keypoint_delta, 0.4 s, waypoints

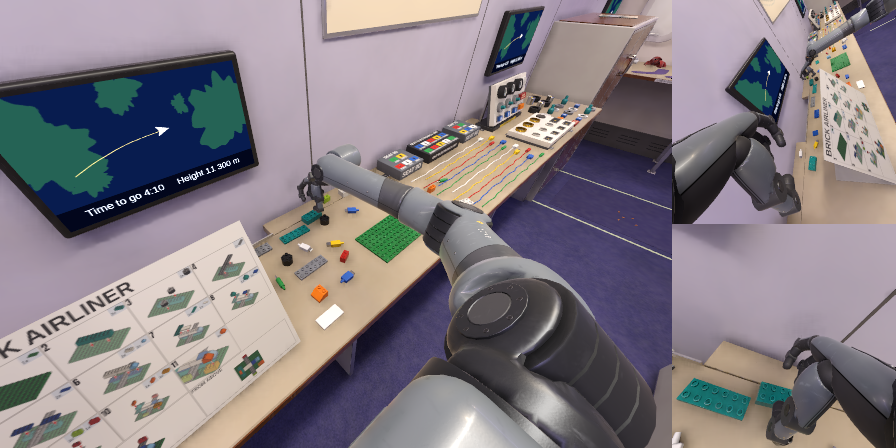R -81 545 691, -17 97 -16, -53 5 85, 30, tips 17 15 108, 27 78 109, 6 44 75, -13 40 67. L -530 184 68, -1 100 0, -25 0 -97, 25, tips 18 -18 107, 27 -75 109, 6 -44 75, -13 -40 67. Base. Head -40 42. Camera 1383, 0 67 74, 100 0 0

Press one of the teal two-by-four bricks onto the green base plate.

R487511489533508536539504529t500503500i500497500m500500501r500501500 L500500500498500496501500504t500500500i500500499m500501500r500501500 B500500500 E500500
